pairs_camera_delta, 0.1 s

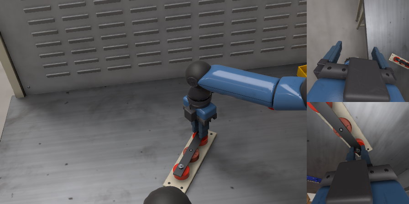R 143 87 1264, 9 73 68, -60 -51 62, 21. L -71 287 756, -41 56 72, 19 -71 67, 94. Base. Camera 1002, -9 -72 -68

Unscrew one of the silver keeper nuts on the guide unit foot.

R: position x=+0 y=+0 z=-1 rotation rx=+2.5 ry=+20.5 rz=+19.3 | L: position x=+0 y=+0 z=+0 | base forward=+0 left=+0 turn_left=+0.0
